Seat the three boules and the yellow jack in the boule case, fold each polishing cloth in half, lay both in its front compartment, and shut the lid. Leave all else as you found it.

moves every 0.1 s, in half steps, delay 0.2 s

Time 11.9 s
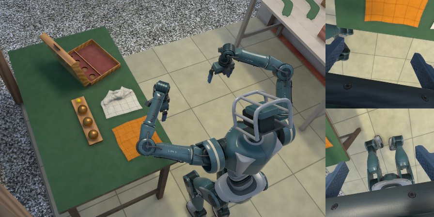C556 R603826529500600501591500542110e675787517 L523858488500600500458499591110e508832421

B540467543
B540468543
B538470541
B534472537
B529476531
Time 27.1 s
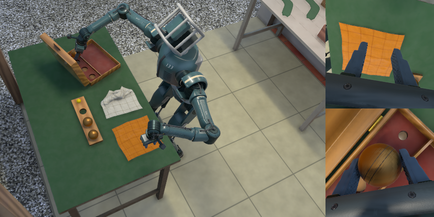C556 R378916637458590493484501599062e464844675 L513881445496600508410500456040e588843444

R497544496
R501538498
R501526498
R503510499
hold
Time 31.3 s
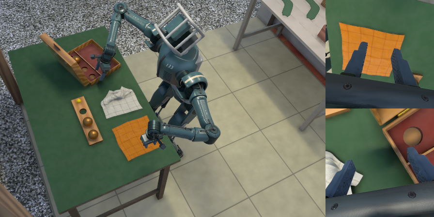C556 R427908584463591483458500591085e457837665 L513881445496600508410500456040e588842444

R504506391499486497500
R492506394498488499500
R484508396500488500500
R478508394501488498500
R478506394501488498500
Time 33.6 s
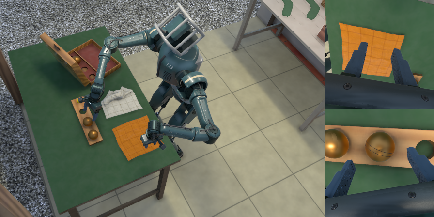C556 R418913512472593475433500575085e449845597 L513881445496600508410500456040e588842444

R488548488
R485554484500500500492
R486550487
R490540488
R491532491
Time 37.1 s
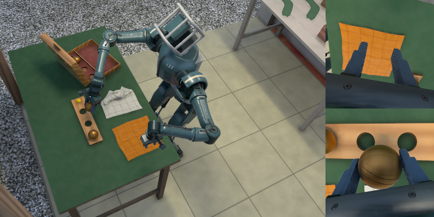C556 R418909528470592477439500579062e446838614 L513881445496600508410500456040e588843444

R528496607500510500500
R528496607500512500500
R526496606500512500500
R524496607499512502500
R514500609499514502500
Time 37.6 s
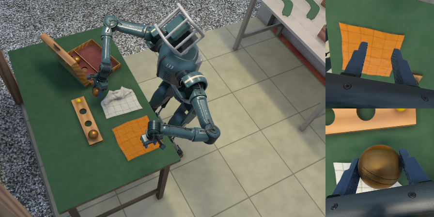C556 R427909559466592480449500586062e448835641 L513881445496600508410500456040e588843444

R500500609499514502500
R483502609500516500500
R467502604500516500500e549512582
R451504596501516503500e546510567
R439506588501518503500e538514550
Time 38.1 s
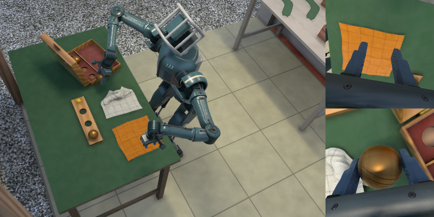C556 R426910586463592484460500592062e459839668 L513881445496600508410500456040e588842444

R429508583499518502500e530512535
R422506578499518502500
R420504573501516503500
R422506569501516503500
R435504555499514502500
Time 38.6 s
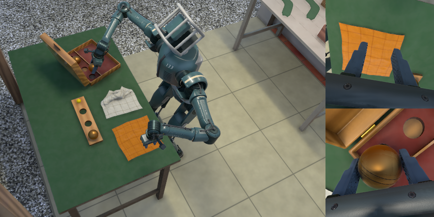C556 R407913609460591490475500597062e466841677 L513881445496600508410500456040e588843444

R455502543499510502500
R477496520
R493494505
hold
hold
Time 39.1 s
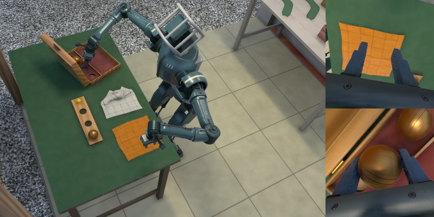C556 R394914621458591493484500599062e466842677 L513881445496600508410500456040e588843444

hold
R498520499
R494544499
R493552501
R494546499
R498538499
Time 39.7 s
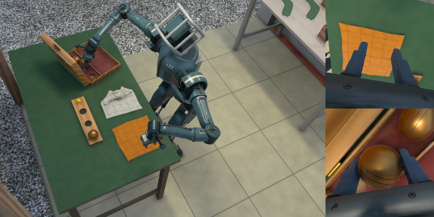C556 R393923621458591493484500599062e464844675 L513881445496600508410500456040e588843444

R500528500
R500512500
hold
R503496499
hold
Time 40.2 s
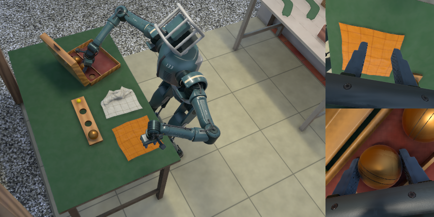C556 R392930621458590493484500599062e462846672 L513881445496600508410500456040e588843444

R503500499500500500510
R503500499500500500508
hold
hold
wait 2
R502478501
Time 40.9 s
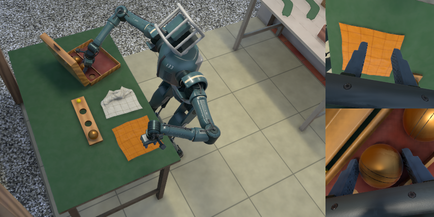C556 R392930620458590493484500599070e462846672 L513881445496600508410500456040e588843444

R504452500
R509424500
R514410498
R529414485499496502500
R548434465498490504500
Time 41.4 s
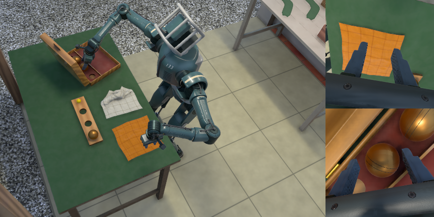C556 R395912620458590492483501599070e466843677 L513881445496600508410500456040e588843444

R562466446498484504500
R573492433497482505500
R577506428497480507500
R576506426495480506515
R571506421495478506500
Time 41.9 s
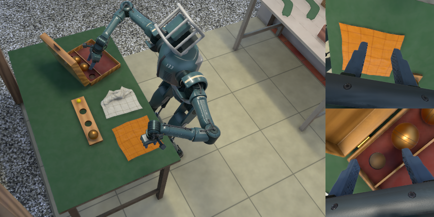C556 R412906606455588485470501595070e469843680 L513881445496600508410500456040e588843444

R567508417496478505500e469490467
R559508411496480505500
R548506405495482506500
R537508400496484505500
R527508398498484504500
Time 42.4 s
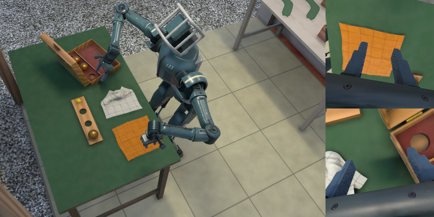C556 R429908582454584472452502588085e460842669 L513881445496600508410500456040e588843444

R517508395497484505500e451494405
R509510395496486505500
R502510394496488503500
R499510393498488504500
R498508394498488504500
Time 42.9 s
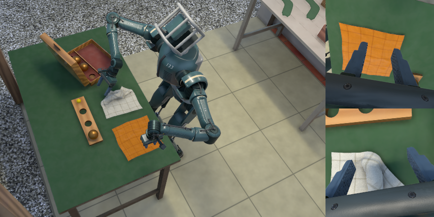C556 R433911553455582464441502580085e447842643 L513881445496600508410500456040e588842444

R498508394496488503500
R497508396496488505500
R497508396497488505500
R497508396498488504500
R497510396498488504500
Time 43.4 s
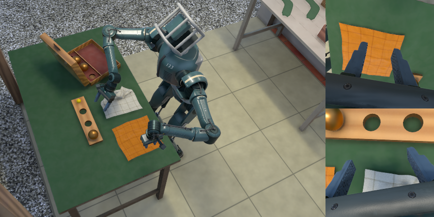C556 R432913524456579458432501573085e445845617 L513881445496600508410500456040e588842444

R497508396496488505500
R498508399496488505500
R496506420498490504500
R497504443499494502500
R497502470
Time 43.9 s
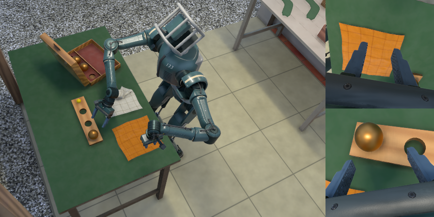C556 R432915497458577452424500566085e450850594 L513881445496600508410500456040e588842444

hold
hold
hold
hold
R493512492
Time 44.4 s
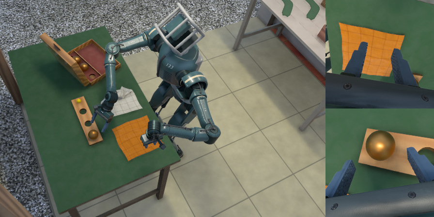C556 R432916493459577451424500565085e452851591 L513881445496600508410500456040e588842444

R484526483
R479540474
R477546469499498502492
R477540473
R481532480500500500500
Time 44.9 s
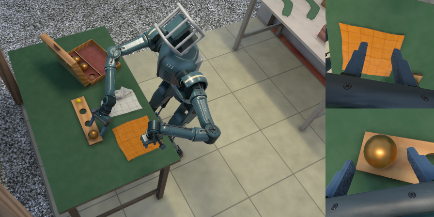C556 R427924487458576451423500564080e455857585 L513881445496600508410500456040e588842444

R485526484
R489522486
R494512490
hold
hold
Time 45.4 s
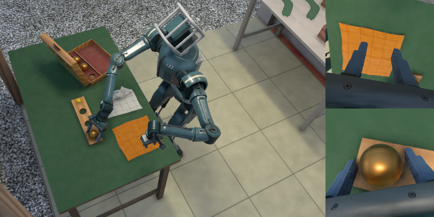C556 R424930483459577451423500564077e460863579 L513881445496600508410500456040e588842444

R500500500500500500460
R499500502500500500460
R500500500500500500460
R500498500500500500460
R501498498500500500490
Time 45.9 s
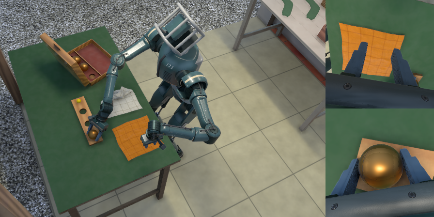C556 R424930483459577451424500564062e460863580 L513881445496600508410500456040e588842444

R501498498500500500490
R501498498500500500490
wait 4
R501476498
R500448500
R498416513499502502500
R502400532500504500500
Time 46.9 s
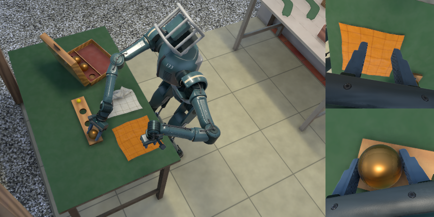C556 R424926483459577451423500564062e459860580 L513881445496600508410500456040e588842444

R503418562501506498500
R506446588501508498500
R508474604502510496500
R510488607502510496500
R509494609502512496500
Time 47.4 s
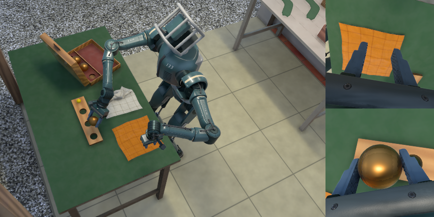C556 R426909504457578455428501570062e449846599 L513881445496600508410500456040e588842444

R509496609502512496500
R509496611502512496500
R510496612502512496500e497486594
R510496612502512496500e503486595
R511496610502510496500e510490594
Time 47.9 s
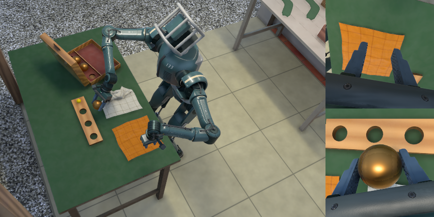C556 R428909531456580461436502576062e445842624 L513881445496600508410500456040e588842444

R513496611504510497500e516492596
R510496612504512497500e524496598
R506496612502514496500e532496600
R501500612502514496500
R492500609504516495500
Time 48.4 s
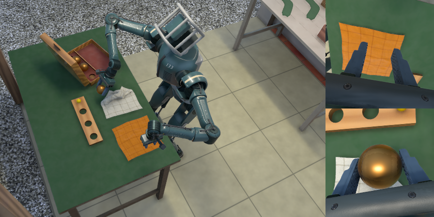C556 R431909564454583468445503584062e450841651 L513881445496600508410500456040e588843444

R481504608505522494500
R464506607506526492500
R451510601506528492500
R438512592507532490500
R434512581505534489500e515496516
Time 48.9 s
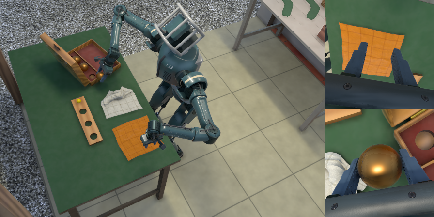C556 R424911590455587480463502593062e462843672 L513881445496600508410500456040e588843444

R442508561503528493500
R456506541504520495500
R477500520504510497500
hold
hold
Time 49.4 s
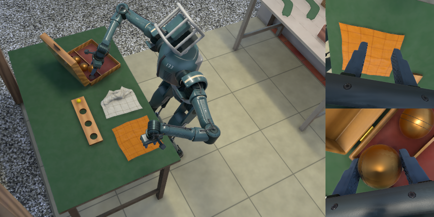C556 R410915605458591493484500599062e463843674 L513881445496600508410500456040e588842444

hold
R498520499
R494544499
R493552501
R494546499
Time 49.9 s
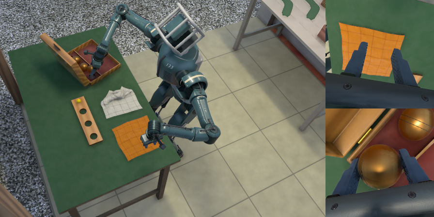C556 R409920605458591493484500599062e462844672 L513881445496600508410500456040e588842444

R498538499
R502528501
R502512501
hold
hold
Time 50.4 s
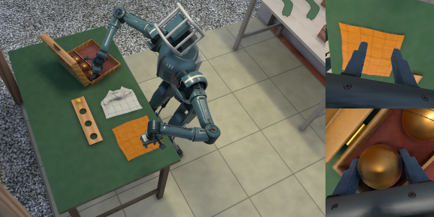C556 R408930605458591493484500599062e460847669 L513881445496600508410500456040e588842444

R503500499500500500510
R503500499500500500508
hold
hold
hold
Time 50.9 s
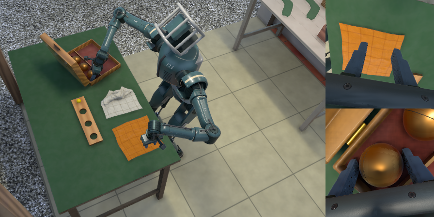C556 R408930604458590493484500599070e460847669 L513881445496600508410500456040e588842444

hold
R502478501
R504454500
R509428500
R514412498e516472517
R528414487500506500500
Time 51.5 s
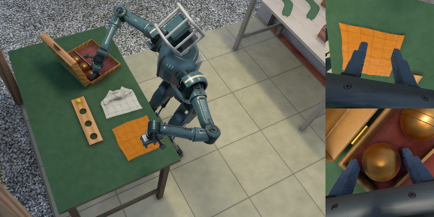C556 R410918605458590493484500599070e462845672 L513881445496600508410500456040e588842444

R544434474500510500500
R560466458499514502500
R570494443501518503500
R564510431501522503500
R546514420499522502481e444488404
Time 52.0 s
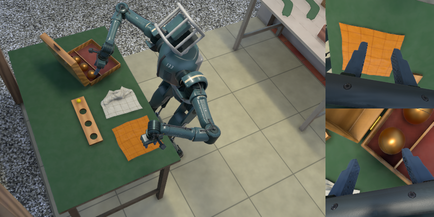C556 R423906596456590498494500600070e460840669 L513881445496600508410500456040e588842444

R511514414499520502500
R476512413499518502500
R453514417500514500500
R443514421500512500500
R438514421499510502500
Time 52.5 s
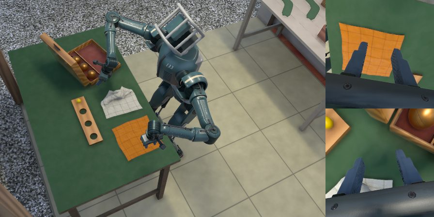C556 R423910573455589506513499599051e447839641 L513881445496600508410500456040e588842444

R436514422499510502500
R436512425499510502500
R439510428499510502500
R451510441499508502500
R463508458499506502500
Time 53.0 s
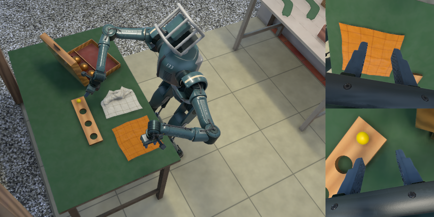C556 R406913552455589511523500597051e445844617 L513881445496600508410500456040e588842444

R479504479
hold
hold
hold
hold
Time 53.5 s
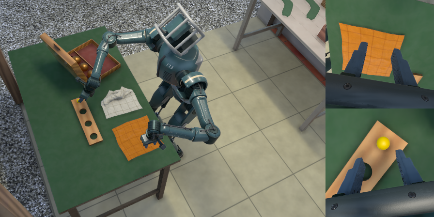C556 R402914546455588512526500597051e446846609 L513881445496600508410500456040e588842444

hold
R491512505
R483528507
R478546514
R474554516500500500490
R476548513
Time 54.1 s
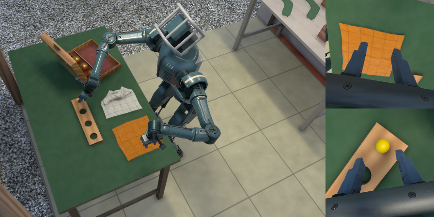C556 R398920548455588512526500597051e446849609 L513881445496600508410500456040e588842444

R480538508
R484530506
R489526504
R493514501
hold
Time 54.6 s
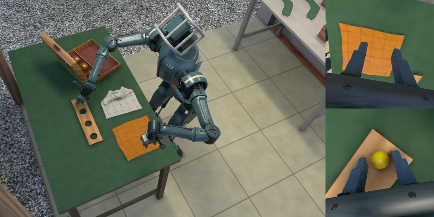C556 R393930550455588512526500597041e447856608 L513881445496600508410500456040e588842444

hold
R499502502500500500480
hold
hold
hold
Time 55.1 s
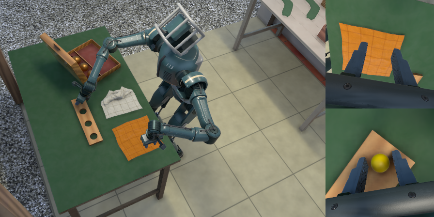C556 R393931550455588512526500597030e447856608 L513881445496600508410500456040e588842444

hold
hold
R500502500502500501492
hold
R500502500500500500500
hold
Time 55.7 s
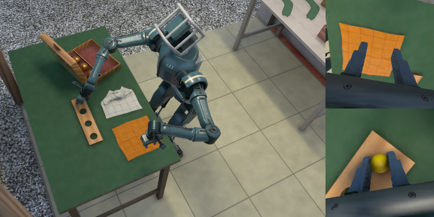C556 R393931550454588512526500597027e447856607 L513881445496600508410500456040e588842444

hold
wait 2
R503478499
R509452500
R522426504
R540418513
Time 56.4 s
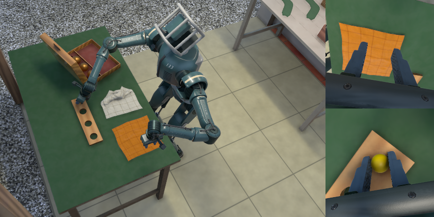C556 R394926550454588512526500597027e446853609 L513881445496600508410500456040e588843444

R562432528500502500500
R579454543
R588476552502502501500e500466560
R591492555502504501500
R593498556
